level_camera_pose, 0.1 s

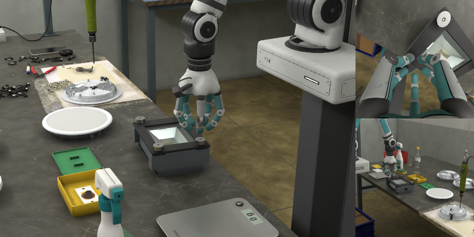R 52 597 1364, 0 100 0, -6 0 100, 34, tips 0 -25 147, 24 -8 147, 15 20 146, -15 20 146, -24 -7 146. Camera 716, 0 39 92, 100 0 0
R513649591500600500494500600034t500500500i500500500m500500500r500500500l500500500

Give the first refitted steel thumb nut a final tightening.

R512649595500600500455500589034m500501500r500499500
